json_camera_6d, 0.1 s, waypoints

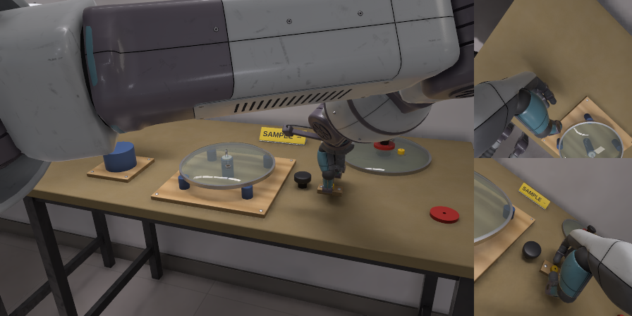R 231 70 1024, 6 91 42, 36 -41 84, 12, tips 24 36 133, 26 81 135, 8 54 93. L -248 -132 1196, 70 68 -20, 42 -63 -65, 43, tips 21 -27 153, 30 -89 155, 6 -90 154. Camera 525, -5 -90 -42
{"right": {"position": [0.231, 0.070, 1.024], "rotation": [-0.930, -0.106, 0.353, 0.365, -0.407, 0.837], "gripper": 0.012, "thumb": [0.024, 0.036, 0.133], "index": [0.026, 0.081, 0.135], "middle": [0.008, 0.054, 0.093]}, "left": {"position": [-0.248, -0.132, 1.196], "rotation": [0.573, -0.375, 0.729, 0.421, -0.628, -0.654], "gripper": 0.043, "thumb": [0.021, -0.027, 0.153], "index": [0.030, -0.089, 0.155], "middle": [0.006, -0.090, 0.154]}}

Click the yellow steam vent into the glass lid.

{"right": {"position": [0.231, 0.069, 1.023], "rotation": [-0.930, -0.108, 0.350, 0.363, -0.406, 0.839], "gripper": 0.010, "thumb": [0.024, 0.038, 0.133], "index": [0.026, 0.079, 0.135], "middle": [0.008, 0.054, 0.093]}, "left": {"position": [-0.248, -0.133, 1.196], "rotation": [0.571, -0.373, 0.731, 0.427, -0.626, -0.653], "gripper": 0.042, "thumb": [0.022, -0.027, 0.153], "index": [0.030, -0.089, 0.155], "middle": [0.006, -0.091, 0.154]}}
